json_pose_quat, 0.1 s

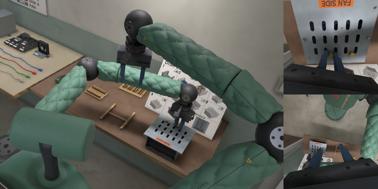R 430 -4 482, 0 0 -100, -47 88 0, 54. L 745 -122 95, 0 0 -100, 21 98 0, 20. Base. Camera -243 -410 1034, 70 37 -61, 55 -82 13
{"right": {"position": [0.430, -0.004, 0.482], "rotation": [0.001, 0.243, -0.970, 0.002], "gripper": 0.054}, "left": {"position": [0.745, -0.122, 0.095], "rotation": [0.002, -0.104, -0.995, 0.000], "gripper": 0.020}, "base": [0.000, 0.000, 0.000]}

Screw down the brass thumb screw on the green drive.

{"left": {"position": [0.745, -0.121, 0.096], "rotation": [0.002, 0.131, -0.991, -0.001]}}
